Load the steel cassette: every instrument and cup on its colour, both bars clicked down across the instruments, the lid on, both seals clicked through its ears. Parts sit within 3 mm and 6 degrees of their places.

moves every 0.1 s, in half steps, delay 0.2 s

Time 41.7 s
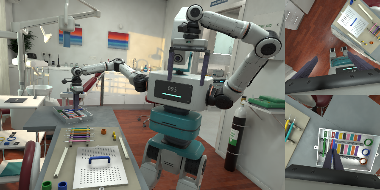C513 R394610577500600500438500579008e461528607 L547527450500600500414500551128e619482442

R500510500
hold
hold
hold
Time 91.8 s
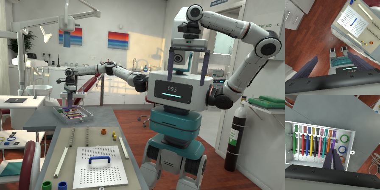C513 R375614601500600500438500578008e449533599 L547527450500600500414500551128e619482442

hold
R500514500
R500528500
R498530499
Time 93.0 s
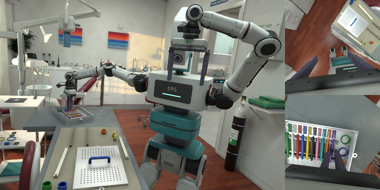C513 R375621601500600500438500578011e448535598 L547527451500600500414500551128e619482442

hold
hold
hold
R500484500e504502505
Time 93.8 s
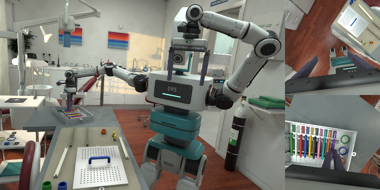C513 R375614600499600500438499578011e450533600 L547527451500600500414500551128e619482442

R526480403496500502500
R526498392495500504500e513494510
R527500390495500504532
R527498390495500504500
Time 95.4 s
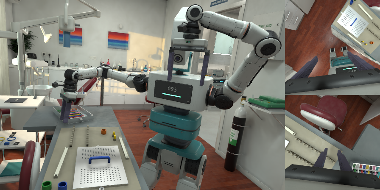C513 R398606509487599490438500578043e437542585 L547527450500600500414500551128e619482442

R526498392497500505500e465556415
R526498392495498504500e474550409
R527498390495498504500e480544403
R531502392495500504500
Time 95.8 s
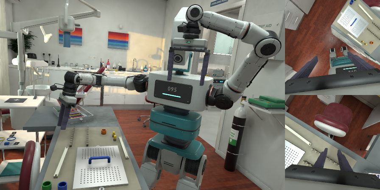C513 R404605485483598487437500578043e429555566 L547527450500600500414500551128e619482442

R529498391496500507500
R529498391496500507500
R527498390495500504500
R526498392495500504500
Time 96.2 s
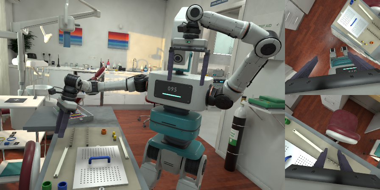C513 R411605461480597485437499578043e428562543 L547527450500600500414500551128e619482442

R526498392494500506500
R529498391494500506500
R529498391494500506500
R527498390
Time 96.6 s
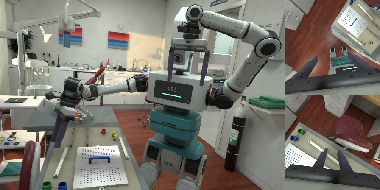C513 R417605434477595482438500578043e432564521 L547527450500600500414500551128e619482442

R526498392496500507500
R527496390494500506500
R528500393494498506500
R524510402494498506500
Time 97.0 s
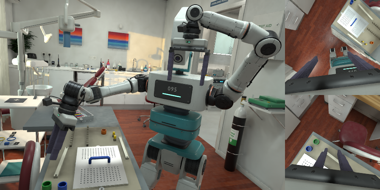C513 R423604414474594480438499578043e442560500 L547527450500600500414500551128e619482442

R519522415
R511530448496500502500
R502530478
R498524496
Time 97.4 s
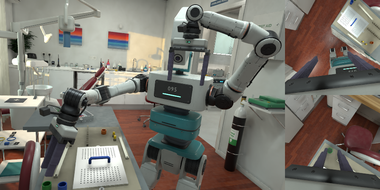C513 R427608396471593478438499578043e456556485 L547527450500600500414500551128e619482442

R498514499
hold
hold
hold
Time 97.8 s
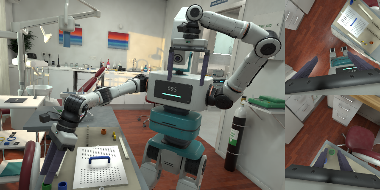C513 R427612396471593477438500578043e456558485 L547527450500600500414500551128e619482442

R503504502
R506508501
R506518501
R502526501
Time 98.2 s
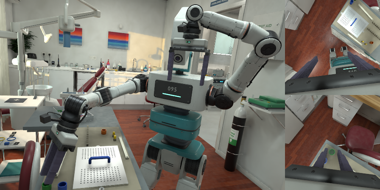C513 R428612396471593477437500578043e455559486 L547527450500600500414500551128e619482442

R499528502
R498524499
R500516500
R500508500
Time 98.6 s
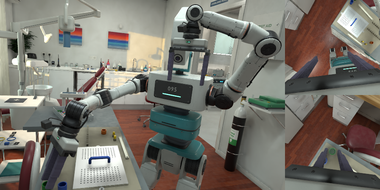C513 R428619396471593477438500578043e456561486 L547527450500600500414500551128e619482442

hold
hold
R501500498499500502460
R501500498499500502460
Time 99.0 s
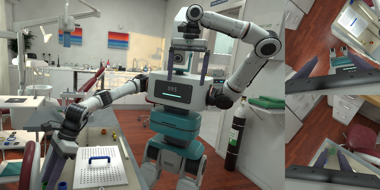C513 R428619396471593477438500578043e456562486 L547527450500600500414500551128e619482442

R500500500500500500460
hold
R500500500500500500468
hold
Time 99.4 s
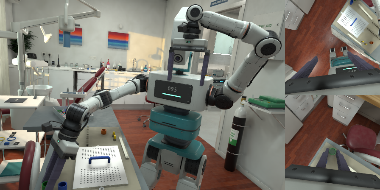C513 R428619396471593477438500578029e456562486 L547527450500600500414500551128e619482442

R500498500
R500484500
R498464503
R494442517500504500500
R487430537501508498500
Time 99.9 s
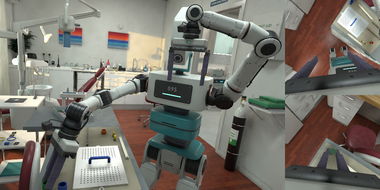C513 R428614397470593477438500578029e455561486 L547527450500600500414500551128e619482442

R476450565501514498500
R467482592501520498500
R461500605501524498500
R461500605501524498500
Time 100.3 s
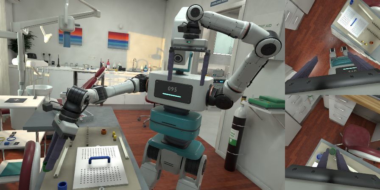C513 R422605412468592480447500585029e445560497 L547527450500600500414500551128e619482442

R461500605503524499500
R461502605503524499500
R463502606501524498500
R463502606501522498500
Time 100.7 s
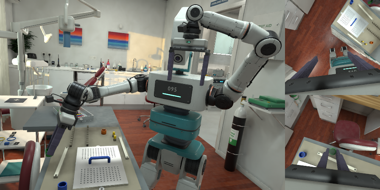C513 R414605435465592486463500593029e434563514 L547527450500600500414500551128e619482442

R461502605503522499500
R461502605503524499500
R463500606501524498500
R463500606501524498500
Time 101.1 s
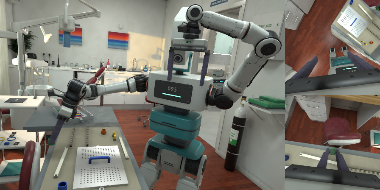C513 R406605458463593492480500598029e429564533 L547527450500600500414500551128e619482442

R461500605501524498500
R462500604501522498500
R464500605503522499500
R464498605502524501500
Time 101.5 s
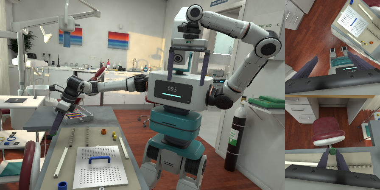C513 R399605478463593497494501600029e428560552 L547527450500600500414500551128e619482442

R462498604500524500500
R464500602501522498500
R464500605501522498500
R464498605500524500500
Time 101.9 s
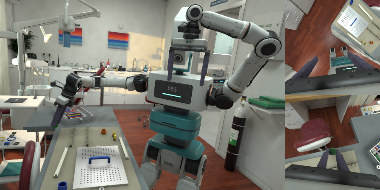C513 R391604501463593504512500599029e430553571 L547527450500600500414500551128e619482442

R462498604500524500500
R462498604500522500500
R464500605500522500500
R465498603502522501500
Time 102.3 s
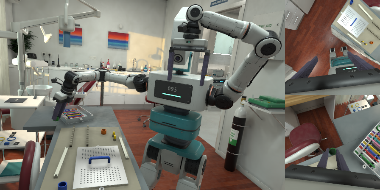C513 R382604526465593511531501595029e437542585 L547527450500600500414500551128e619482442

R465498603502522501500
R464498605500524500500
R464498605500524500500
R464500605500522500500
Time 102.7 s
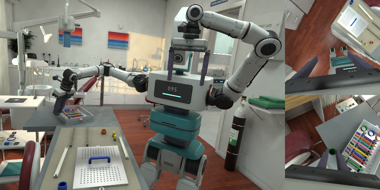C513 R375604546467593516545500589029e444533593 L547527450500600500414500551128e619482442

R465500603502522501500
R465498603502522501500e512496512
R465498603500522500500
R464498605500524500500
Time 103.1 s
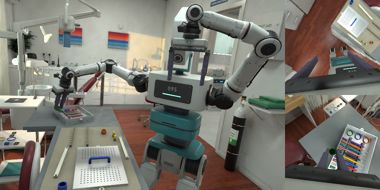C513 R367604569470593522560500580029e448530597 L547527450500600500414500551128e619482442

R464498605502524501500
R465500600502522501500
R469512589502520501500
R477526573502516501500
